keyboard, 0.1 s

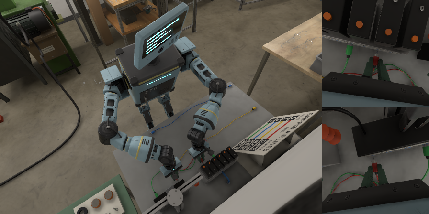R -26 1061 265, 17 94 -28, -84 0 -54, 14. L 132 1062 361, 17 95 -28, -85 0 -53, 14. Base. Camera 1119, -8 81 58, 99 10 0

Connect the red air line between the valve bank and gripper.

R> d1 s2 x13 L> d1 s2 x14
